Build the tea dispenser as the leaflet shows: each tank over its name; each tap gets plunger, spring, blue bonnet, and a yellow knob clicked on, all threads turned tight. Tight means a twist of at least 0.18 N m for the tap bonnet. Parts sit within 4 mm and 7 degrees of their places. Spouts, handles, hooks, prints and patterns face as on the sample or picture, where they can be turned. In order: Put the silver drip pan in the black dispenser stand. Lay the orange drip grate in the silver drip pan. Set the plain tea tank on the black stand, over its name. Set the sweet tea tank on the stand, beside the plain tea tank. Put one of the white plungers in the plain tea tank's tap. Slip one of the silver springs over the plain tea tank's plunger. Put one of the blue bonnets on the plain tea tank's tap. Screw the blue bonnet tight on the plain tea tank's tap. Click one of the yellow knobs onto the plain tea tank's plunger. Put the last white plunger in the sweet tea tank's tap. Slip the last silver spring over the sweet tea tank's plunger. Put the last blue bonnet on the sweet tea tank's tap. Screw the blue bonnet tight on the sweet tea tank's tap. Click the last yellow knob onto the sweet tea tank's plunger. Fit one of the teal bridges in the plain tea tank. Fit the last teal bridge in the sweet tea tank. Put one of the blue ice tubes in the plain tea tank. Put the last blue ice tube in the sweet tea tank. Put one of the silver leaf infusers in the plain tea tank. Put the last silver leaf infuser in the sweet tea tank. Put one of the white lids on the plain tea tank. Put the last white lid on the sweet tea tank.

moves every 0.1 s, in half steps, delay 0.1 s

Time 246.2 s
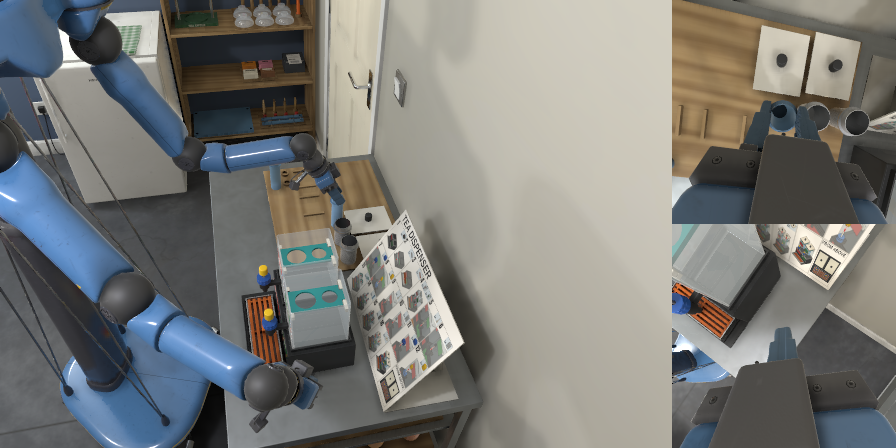C544 R491749384531582548584500445000e405695397 L507757546547588510521500402035e400718540

L473404478
L482406464
L494412445
L506424428
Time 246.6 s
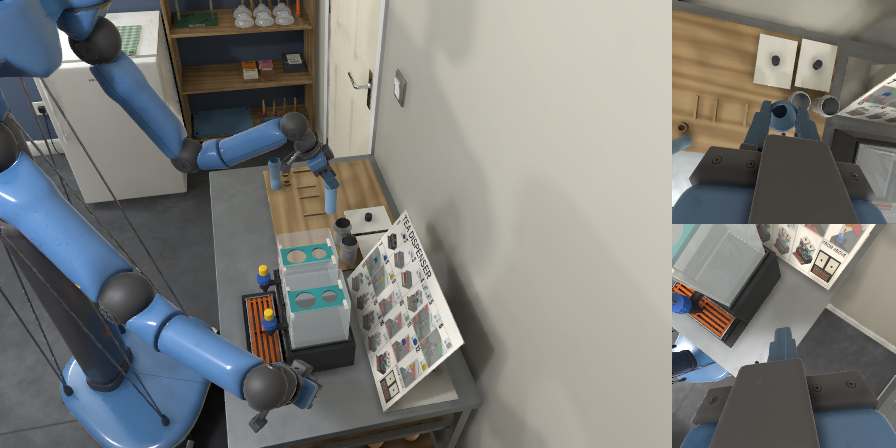C544 R491749384531582548584500445000e405695397 L503737538547588510521500402035e402717537

L516434416
L518440412501500497500
L518440412
L518440412
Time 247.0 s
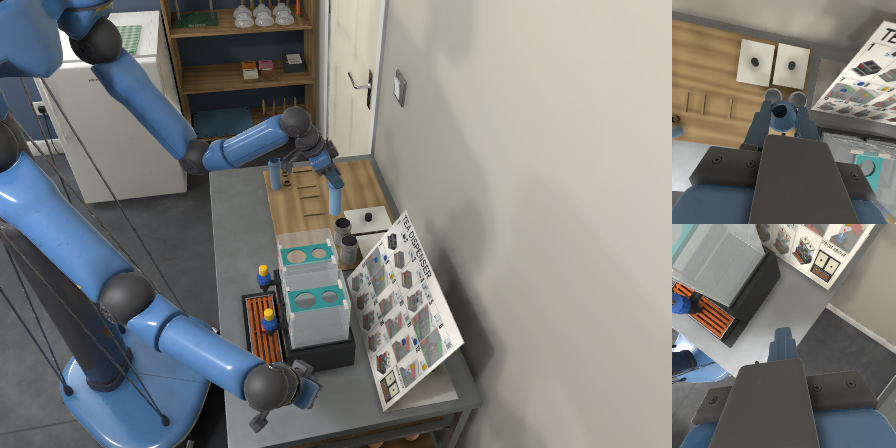C544 R491749384531582548584500445000e405695397 L507723519547587510521500402035e411711528

L516440413
L516442411
L513444410499502498500
L507446409
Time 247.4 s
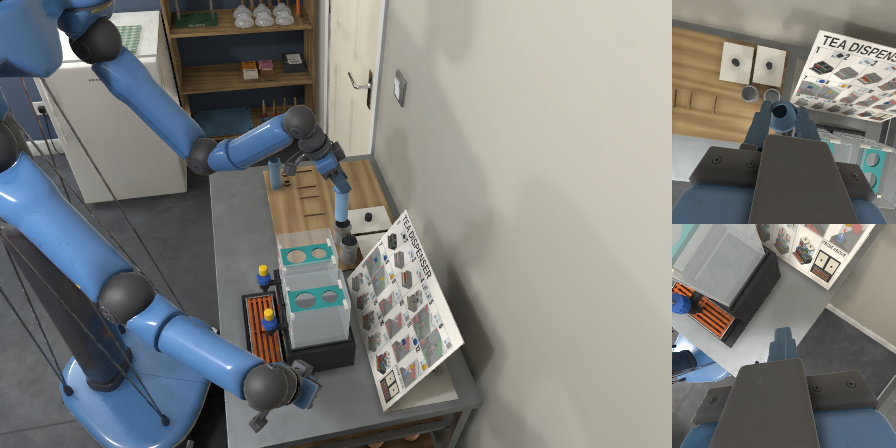C544 R491749384531582548584500445000e405695397 L510710499548587510520500402035e419702517

L499450406
L494454404500500500500
L490460402
L487470399
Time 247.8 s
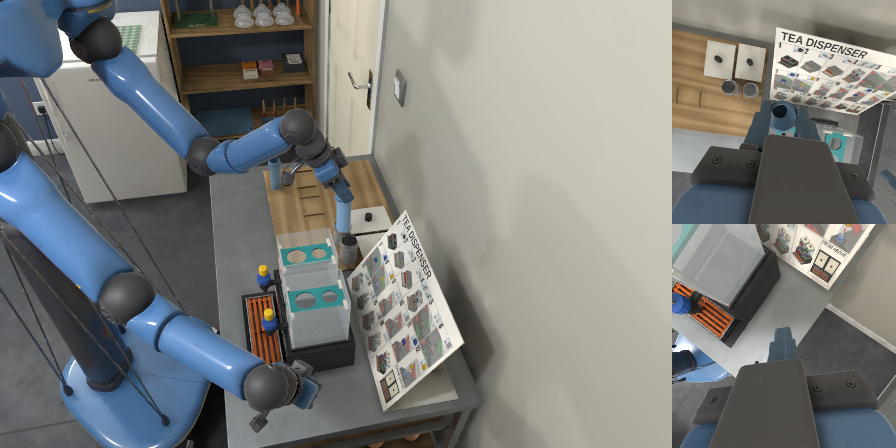C544 R491749384531582548584500445000e405695397 L509700477548587510520500402035e423692504

L483486396
L481500395499500503500
L479508396
L480510398498502501500
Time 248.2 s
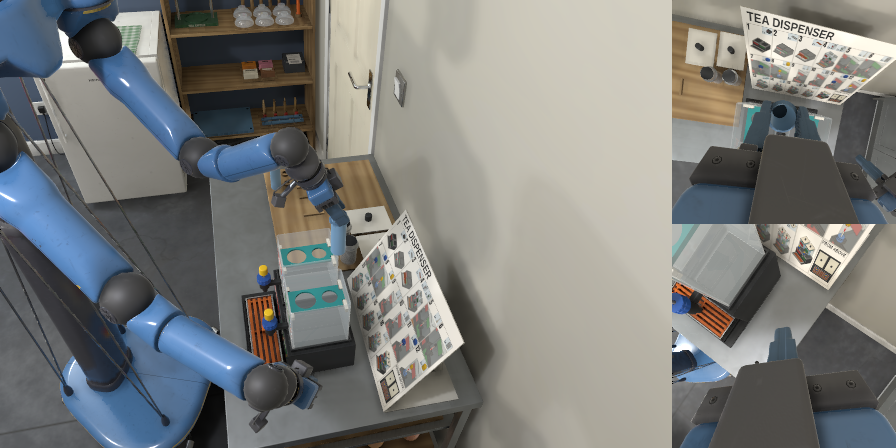C544 R491749384531582548584500445000e405695397 L505699454547588510521501402035e422684492

L482516406498502501500
L485524422
L490532449
L495540478
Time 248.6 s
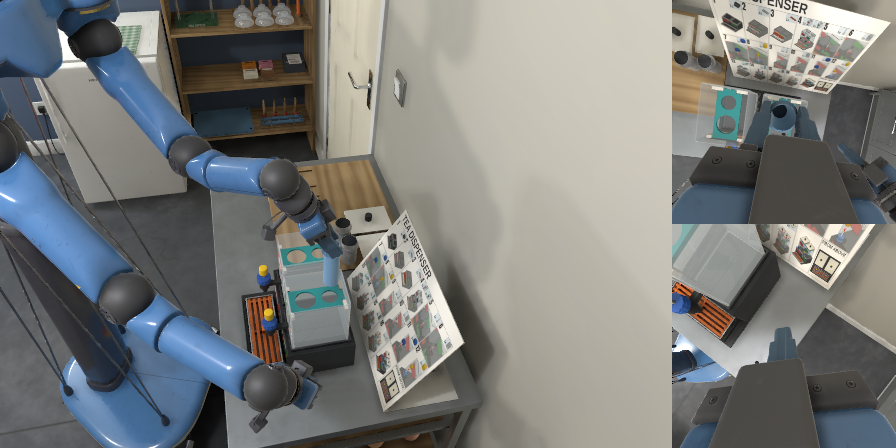C544 R491749383531582548584500445000e405695397 L502705437546588510520500402035e420677484

L498534496
L498516501
L498502501501500502500
hold
